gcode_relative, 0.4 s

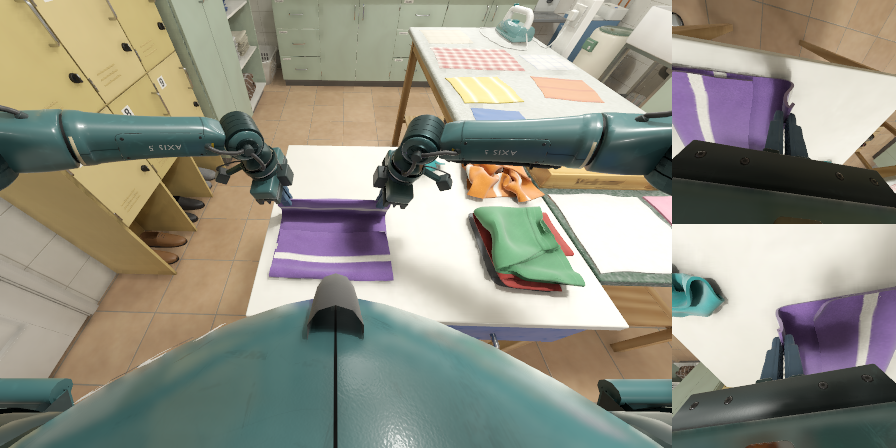R 514 -110 902, 24 16 -96, -97 6 -24, 4. L 523 118 901, 22 -19 -96, 97 -6 24, 5. Base. Head 0 52. Camera 107 0 1332, 62 0 -79, 0 -100 0

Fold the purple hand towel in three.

T1 G91 G1 X0.0 Y0.0 Z0.0 A0.0 B0.0 C0.0 S0.0
T2 G91 G1 X0.0 Y0.0 Z0.0 A0.0 B0.0 C0.0 S0.0
M100 (base) -84.0 2.3 0.0
